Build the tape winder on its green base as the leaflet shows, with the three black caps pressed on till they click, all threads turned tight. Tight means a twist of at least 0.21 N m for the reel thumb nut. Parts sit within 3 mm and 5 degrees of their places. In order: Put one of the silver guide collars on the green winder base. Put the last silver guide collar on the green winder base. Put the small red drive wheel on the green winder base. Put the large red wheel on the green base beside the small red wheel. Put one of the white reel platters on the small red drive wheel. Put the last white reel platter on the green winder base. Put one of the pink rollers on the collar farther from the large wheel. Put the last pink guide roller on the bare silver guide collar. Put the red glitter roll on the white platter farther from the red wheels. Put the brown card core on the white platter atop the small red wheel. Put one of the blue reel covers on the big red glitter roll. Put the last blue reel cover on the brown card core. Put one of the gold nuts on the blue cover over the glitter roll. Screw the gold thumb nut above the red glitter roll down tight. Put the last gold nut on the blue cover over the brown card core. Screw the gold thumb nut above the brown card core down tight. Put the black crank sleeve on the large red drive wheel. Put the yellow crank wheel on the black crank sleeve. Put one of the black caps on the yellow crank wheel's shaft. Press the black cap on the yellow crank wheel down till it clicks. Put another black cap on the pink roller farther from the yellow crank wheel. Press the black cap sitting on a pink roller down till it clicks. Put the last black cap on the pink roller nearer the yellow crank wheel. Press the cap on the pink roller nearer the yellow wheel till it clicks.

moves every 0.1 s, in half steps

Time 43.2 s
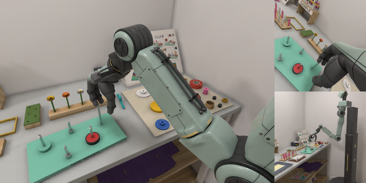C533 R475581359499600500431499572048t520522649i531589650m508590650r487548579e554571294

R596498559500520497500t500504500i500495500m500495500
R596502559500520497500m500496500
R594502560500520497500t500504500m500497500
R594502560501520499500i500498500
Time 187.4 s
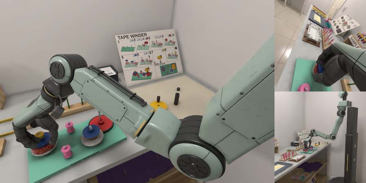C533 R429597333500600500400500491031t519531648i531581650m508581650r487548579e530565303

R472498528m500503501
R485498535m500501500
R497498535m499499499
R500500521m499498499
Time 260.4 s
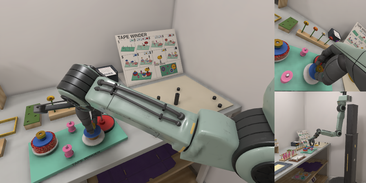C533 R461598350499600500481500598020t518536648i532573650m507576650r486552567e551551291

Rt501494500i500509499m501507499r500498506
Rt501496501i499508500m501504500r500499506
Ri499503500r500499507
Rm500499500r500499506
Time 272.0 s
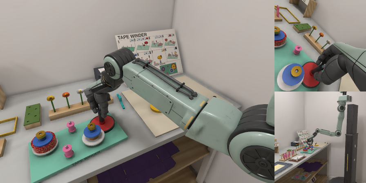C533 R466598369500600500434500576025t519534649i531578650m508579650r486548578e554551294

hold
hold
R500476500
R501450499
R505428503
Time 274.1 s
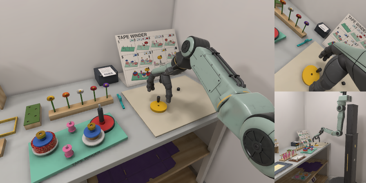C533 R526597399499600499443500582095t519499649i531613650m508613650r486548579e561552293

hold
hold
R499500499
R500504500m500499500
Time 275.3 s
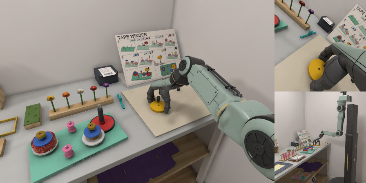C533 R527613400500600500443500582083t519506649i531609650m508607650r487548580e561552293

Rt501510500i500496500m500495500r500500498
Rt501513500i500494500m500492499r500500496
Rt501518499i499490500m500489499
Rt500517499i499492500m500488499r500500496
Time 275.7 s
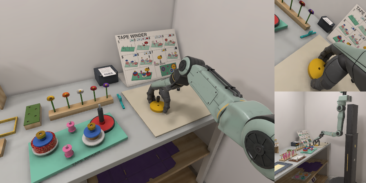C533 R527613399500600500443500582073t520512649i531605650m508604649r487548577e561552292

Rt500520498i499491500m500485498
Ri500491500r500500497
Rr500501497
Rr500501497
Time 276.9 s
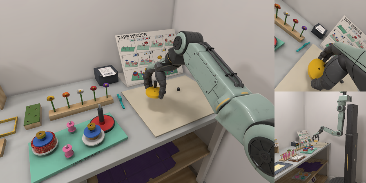C533 R521591396500600500452500588071t520512649i531603650m508603650r487551567e561552291

R421456463499534501500
R419474460499534501500
R421486460500534500500
R420490462500536500500
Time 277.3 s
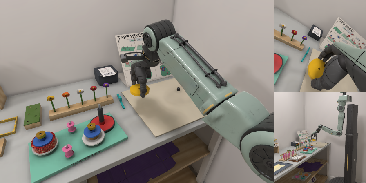C533 R502582387501600500479500598071t519512649i531603650m508603650r487551567e559552291

R416492460499536501500
R412494458499538501500
R407494457499540501500
R409492455499540501500
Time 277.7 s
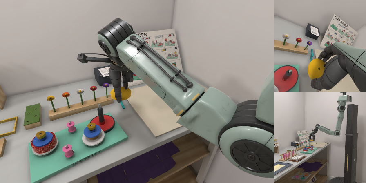C533 R485581379500600500505500600071t520512649i531603650m508603650r487551567e549550297

R413492457500538500500
R424498463500534500500
R449510476499522501500
R475516487499510501500
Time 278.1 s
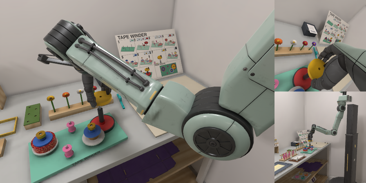C533 R466581370500600501533499595071t520512649i531603650m508603650r487551567e534547301

R493512495499504501500
hold
hold
Rt502521498i499492500
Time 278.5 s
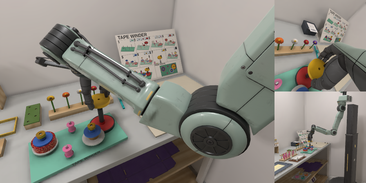C533 R466582369500600500534500594071t520512649i531603650m508603650r487551567e533547301

hold
R500504500
R500508500
R500508500
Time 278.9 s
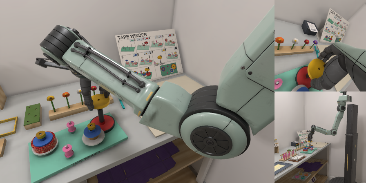C533 R465583369500600500534500594071t520512649i531603650m508603650r487551567e534547301

R499508499
R499510499
R500510500
R500510500
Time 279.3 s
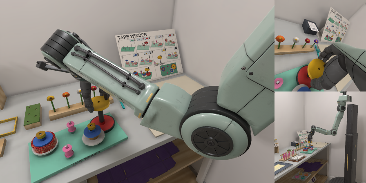C533 R465585369500600500534500594071t521512649i531603650m508603650r487551567e534547301

R500510500
hold
hold
hold
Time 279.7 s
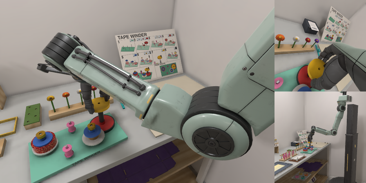C533 R465587369500600500534500594071t520512649i531603650m508603650r487551567e534547301

R500508500
R500516500t500516499i499494500m500490499
R500518500t500505500i500498500m500497500
R500516500t500499500i500501500m500501500
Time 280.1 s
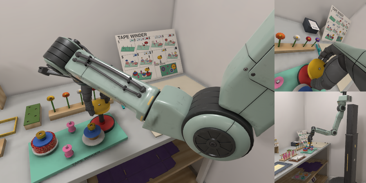C533 R465589369500600500534500594072t520512649i531603650m508603650r487551567e535547301

hold
Ri500501500m500501500
Rt500499500i500501500
Rt500497500i500503500m500503500
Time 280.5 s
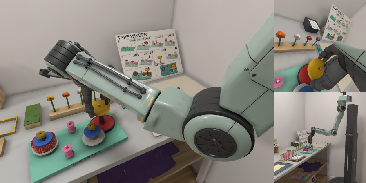C533 R465591369500600500534500594076t520510649i531605650m508605650r487551567e535547301

Rt500493500i500505500m500505500r500499504
Rt500495500i500504500m500504500r500499506
Ri500501500m500501500r500499507
Rt499499500m500499500r500499507
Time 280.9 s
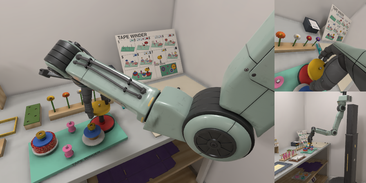C533 R465591369500600500534500594086t520504649i531609650m508609650r487550574e535547301

Rr500499506
Rr500499504
Rr500499502
hold
R500498500
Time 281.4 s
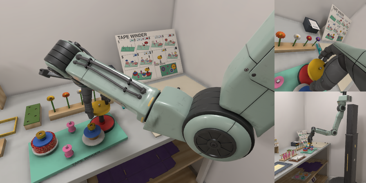C533 R465591369500600500534500594086t519504649i531609650m508608650r487548579e535547301

R500478500
R504458502m500498500
R525458510500496500500t500504500i500496500m500495500
R551470518499492499500t500507500i500493500m500492500
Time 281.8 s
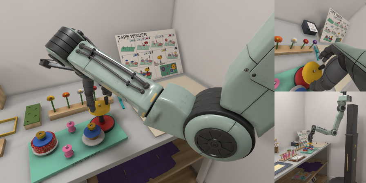C533 R469583371500600500532500595081t519506649i531606650m508605650r487548579e536547301

R577488525499490499500t500510500i500490500m500490500
R593504532500490500500t500510500i500490500m500489500
R599512535500490500500t500510500i500489500m500489500
R599514535500488500500t500509500i500489500m500489500
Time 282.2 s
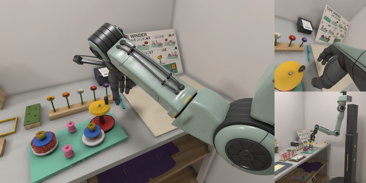C533 R489584378500600499524501597055t520518649i531593650m508591650r487548579e549550297

R597514534501488499500t500509500i500489500m500489500
R596512532501488499500t500509500i500494500m500495500
R597512534501488499500t500509500i500494500m500496500
R599512535503490500500t500503499i500496499m500497499
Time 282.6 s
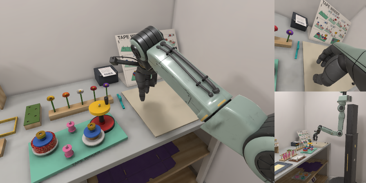C533 R508586384500600499516501599037t520528649i531584650m508583650r487548579e560552290

R597512534501490501500i500498500m500499500
R597512534501488499500t500502500i500499500m500499500
R597514534501488499500t500506499i500497499m500498499r500500499
R596512535501490499500t500499500i500499500m500499500r500500501
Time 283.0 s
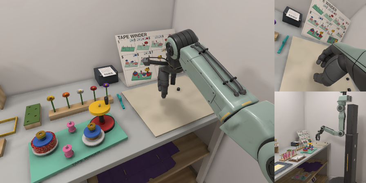C533 R529589392499600499507501600030t520531648i531580650m508581649r487548579e563552284

R597512534501490499500t500499500m500501500r500500501
R597512534501488499500t500499501m500501501
R597512534501488499500i500501500
R596512535501488499500
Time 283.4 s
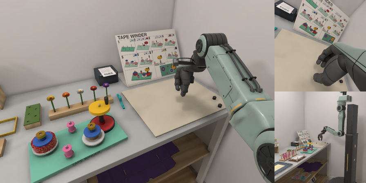C533 R551592399499600500498500600031t520530649i531581650m508581650r487548580e562552285

R596512535501488499500
R596512535500490497500
R599512535500490497500
R599512535501488499500
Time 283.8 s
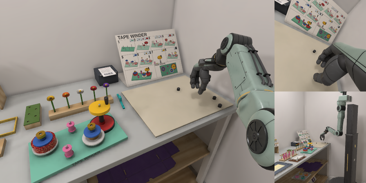C533 R572594407500600500489500599031t520531649i531581650m508581650r487548580e564551294

R597512534500488500500
R596512532499488499500
R590510532500490497500
R582512529501492499500
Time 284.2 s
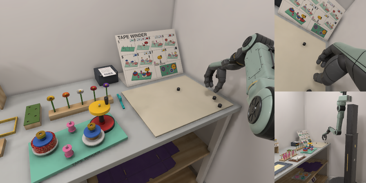C533 R593597414500600500480500598031t520531649i531581650m508581650r487548580e571549307

R556518520501494499500
R529522511
R510516505
hold
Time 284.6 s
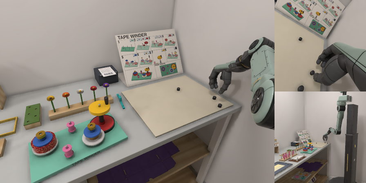C533 R601601417500600500477500597031t520531649i531581650m508581650r487548580e575548312

R499500499
hold
R500502500t500502500i500498500m500499500
R500514500500498500500t500504499m500498499r500500499
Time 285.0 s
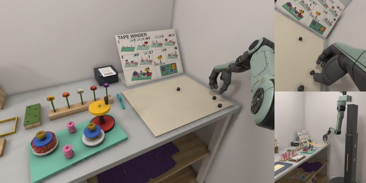C533 R601602417500600500477500597030t520532649i531580650m508581650r487548580e575548312

R499528499t500501500m500499500
R499540499
R500544500t499500500i500498500m500499500
R500538500t500504500i500496500m500495500r500500501
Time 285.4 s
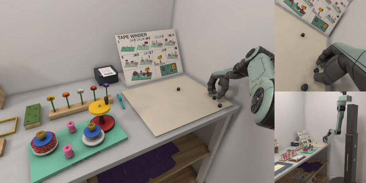C533 R601610417500600500476500597027t519533649i531578650m508579650r487548579e575548312

R500528500t500504499i500498499m500498499r499500500
R499514499t500501500i500499500m500499500r500500501
R499504499
Rt500502500i500499500m500498500r500500499
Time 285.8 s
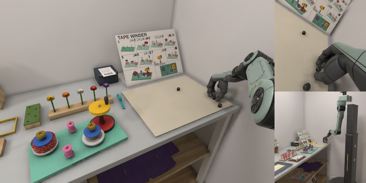C533 R601613417500600500477500597022t520536649i531577650m508577650r487548580e575548312

Rt500501500i500499500m500499500r500500499
Rt500503500i500496500m500496500
Rt500504500i500496500m500496500r500500501
Ri500495500m500495500
Rt500504500i500495500m500495500
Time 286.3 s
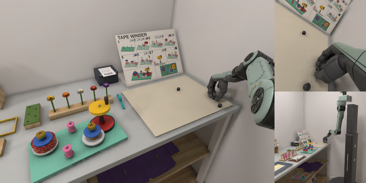C533 R601613417500600500477500597013t520540648i531572650m508572650r486548580e575548312

Rt500504500i500495500m500495500
Rt499499500i500495500m500501500
Ri500495500m500501500
Rt500504499i499499499m500498499r500500499
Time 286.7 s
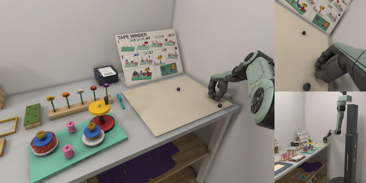C533 R601613417500600500477500597011t519539649i531567650m508571650r486548580e575548312

Rt501510498i499499499m500495499r500500497
Rt501508498i499500499m500496499r500500496
Ri499498499r500500496
Ri499497499r500500497
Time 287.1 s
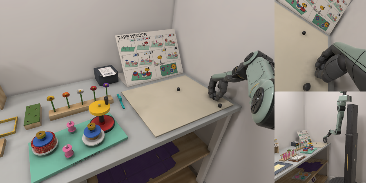C533 R601613417500600500477500597008t520542648i531568650m508570650r486548576e575548312

Rm500496498r500500497
Rr500500497
R500496500t501507498r500501497
R500474500r500501497
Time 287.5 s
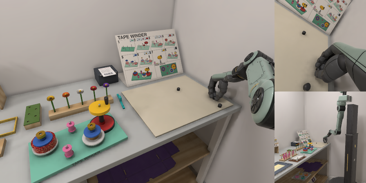C533 R601613417500600500477500597008t520541648i530568650m509570650r486549572e575548312

R500448500r500501497
R493420498t500507498m499496498r500501498
R485404495499498501500t500508498i500496499m499495498r500501498
R471400491499496501500t500509498r500501498
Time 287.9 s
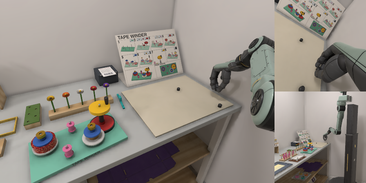C533 R600597416500600500476500597008t520542648i531568650m508569650r486550569e574548311

R458404486500494500500r500501498
R442416480499490499500r500501499
R425428473497488500500
R411446470499486501500
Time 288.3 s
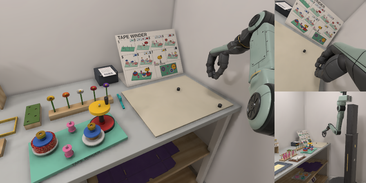C533 R587578412501600500470500595007t520542649i531567650m508570650r486551567e571549309

R404462468499486501500
R400480466499484501500
R399490465500484503500
R397496463500484503500
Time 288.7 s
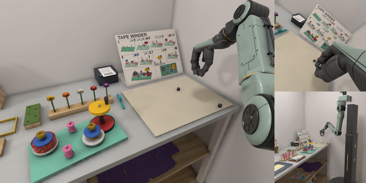C533 R566573405501600501460500591007t520542649i531567650m508570650r486552567e565551302

R396500462499484501500
R397502463499484501500
R397502463499484501500
R397500463500484503500
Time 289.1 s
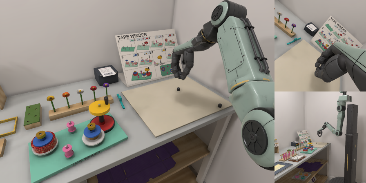C533 R544573397501600500449501586007t520542649i531567650m508570650r486552567e562551295

R397500463500484503500
R399500465500484503500
R397500466499484501500
R397500466499486501500
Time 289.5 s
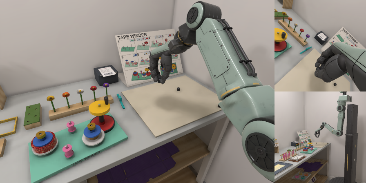C533 R524573390501600500440501580007t520542649i531567650m508570650r486552567e561552292

R399500465500486503500
R397500463500484503500
R397500463500484503500
R399500465500484503500
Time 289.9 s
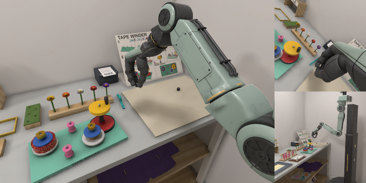C533 R501573382501600500432501573007t520542649i531567650m508570650r486552567e559551293

R397500466500484503500
R397498466499484501500
R399504465499484501500
R410520468500486503500
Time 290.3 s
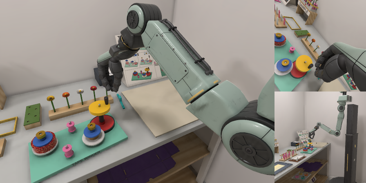C533 R476573373501600500423501563007t520542649i531567650m508570650r486552567e553551298

R428536476500490503500t499508498
R457542485500494503500
R483540493
R500526500
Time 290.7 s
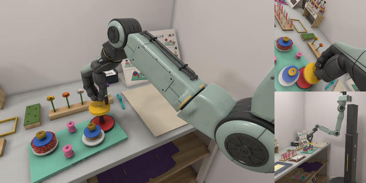C533 R466580369501600500419501559007t520542649i531567650m508570650r486552567e551551298

hold
hold
R499500501
hold
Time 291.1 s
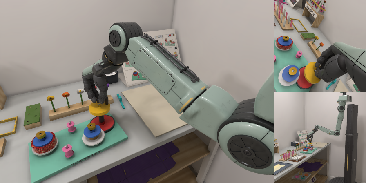C533 R466582369500600500420500559007t520542649i531567650m508570650r486552567e551551297

R500504500
R500506500
R500508500
R500508500
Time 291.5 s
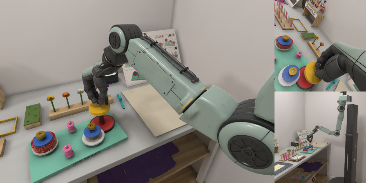C533 R466583369500600500420500559007t520542649i531567650m508570650r486552567e552551297

R500510500
R500510500
R500510500
R500510500
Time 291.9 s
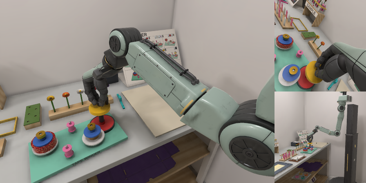C533 R466586369500600500420500559007t520542649i531567650m508570650r486552567e552551297

hold
R500502500
hold
hold
R500500500t500504499i499498499m500497499
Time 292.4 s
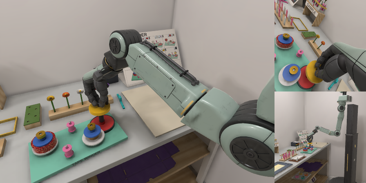C533 R466587369500600500420500559007t520542649i531567650m508570650r486552567e552551297

Rt500499500i500499500m500499500
Ri500501500m500501500
Ri500501500
Rt500500499i500502500m500501500
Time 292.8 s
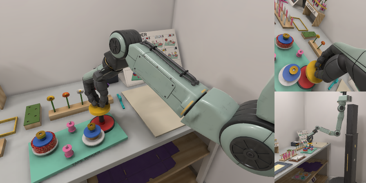C533 R466587369500600500420500559010t520540649i531568650m508571650r486552567e552551297

Rt500499500i500502500m500502500
Rt500495500i500506500m500505500r500500501
Ri500507500m500506499r500498506
Rt500498500i500505500m500503500r500497508
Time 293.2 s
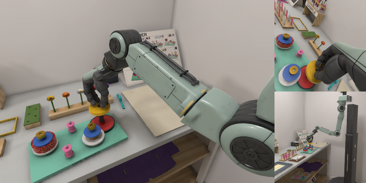C533 R466587369500600500420500559020t519536649i531575650m508576650r486550571e552551297

Rr500497508
R500496500r500499506
R500488500r500500504
R500486500t500504500i500496500m500496500
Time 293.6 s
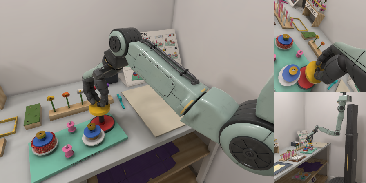C533 R466585369500600500420500559020t520537649i531576650m508576650r486548579e552551297

Rt500505500i500495500m500494500
Rt500505500i500494500m500494500r500500501
Rt500505500i500494500m500494500
Rt500505500i500494500m500494500
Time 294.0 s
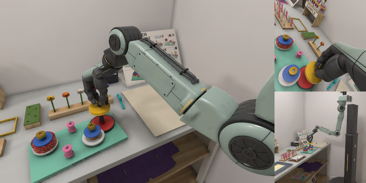C533 R466585369500600500420500559008t520542649i531569650m508569650r486548580e552551297

Rt500505500i500494500m500494500
Rt500505500i499494500m500499500
Rt500506498i499497499m500496498
R500500500t501517493i498493496m500490494r500500497
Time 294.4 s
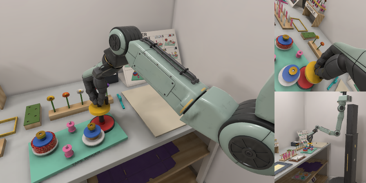C533 R466584369500600500420500559000t520547649i530562650m508567651r486548580e552551297

Rt502522490i498492495m499487493r500500496
Rt501513495i499496498m499491495
Rr500500496
Rt501504499i499498500m500498499
